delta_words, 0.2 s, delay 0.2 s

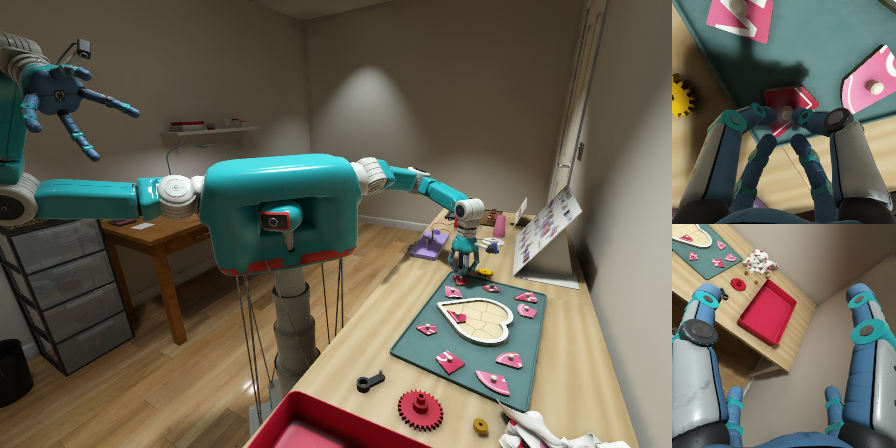R -403 -10 532, 77 53 -36, -49 12 -87, 126, tips 0 -73 123, 72 0 123, 0 72 123, -72 0 123. L 416 516 951, 0 100 0, -18 0 -98, 24, tips 0 19 123, 18 0 124, 0 -19 124, -18 0 123. Base. Camera 570, -1 33 94, 100 4 0

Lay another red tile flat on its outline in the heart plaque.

R right 0 L left 1 down 7 tipaway 0 open 1t500500500i500500500m500500500r500500500
